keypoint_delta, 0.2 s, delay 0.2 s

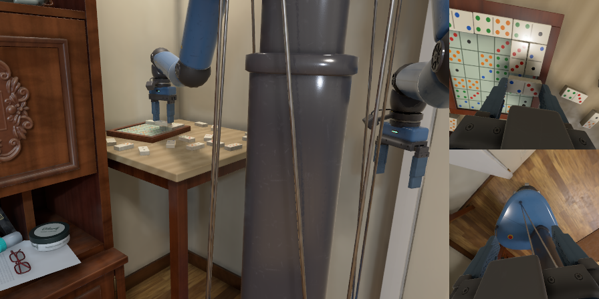R 414 265 771, 0 100 0, 36 0 -93, 94. L -228 234 1288, 0 100 0, 87 0 -49, 58. Base. Camera 1078, 1 26 96, 100 -2 0

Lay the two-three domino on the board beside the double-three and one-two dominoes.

R500500500 L494502498496501506504501496 B500500500
